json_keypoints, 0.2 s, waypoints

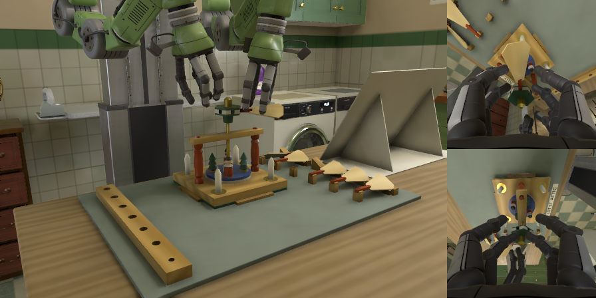R 443 -59 225, 0 26 -97, -100 0 0, 47, tips 18 -31 146, 18 32 147, -18 15 147, -18 -15 147. L 489 45 204, -13 -12 -98, 71 -71 -1, 41, tips 18 28 147, 18 -29 147, -18 -27 146, -18 27 146. Base. Camera 1112 -437 309, -82 52 -25, 54 84 -1
{"right": {"points": [442.9, -89.7, 340.5, 476.5, -58.8, 224.6, 409.8, -58.8, 224.5], "thumb": [18.1, -31.2, 146.5], "index": [18.4, 31.6, 146.6], "middle": [-18.4, 14.6, 146.6], "ring": [-18.4, -15.0, 146.7]}, "left": {"points": [504.5, 59.5, 322.3, 510.3, 23.4, 204.1, 467.2, 66.2, 204.5], "thumb": [18.4, 28.1, 146.8], "index": [18.4, -28.7, 146.8], "middle": [-18.4, -27.1, 146.1], "ring": [-18.4, 27.1, 146.1]}, "base": [0.0, 0.0, 0.000]}

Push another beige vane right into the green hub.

{"right": {"points": [442.7, -89.6, 340.6, 476.3, -58.7, 224.7, 409.4, -58.6, 224.6], "thumb": [18.1, -31.9, 146.3], "index": [18.4, 31.2, 146.5], "middle": [-18.4, 14.7, 147.0], "ring": [-18.4, -14.7, 147.1]}, "left": {"points": [514.7, 42.2, 327.1, 515.0, 6.7, 208.6, 483.9, 58.3, 208.4], "thumb": [18.4, 27.9, 146.8], "index": [18.4, -29.0, 146.8], "middle": [-18.4, -27.3, 146.1], "ring": [-18.4, 27.3, 146.1]}}
